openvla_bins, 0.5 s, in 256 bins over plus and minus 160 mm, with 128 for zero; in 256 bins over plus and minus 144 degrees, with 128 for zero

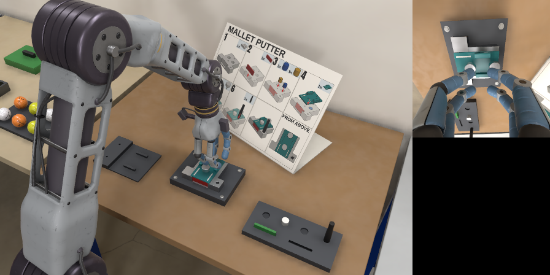R 23 53 1073, 14 78 61, 50 -59 64, 21, tips 19 -19 147, 18 19 147, -18 18 146, -18 -18 146. Base. Camera 842, -1 -74 -67

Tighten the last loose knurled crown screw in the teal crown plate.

122 125 132 127 89 93 43 128 128 128 128 128 128 128 128 128 128 128 128 128 128 128
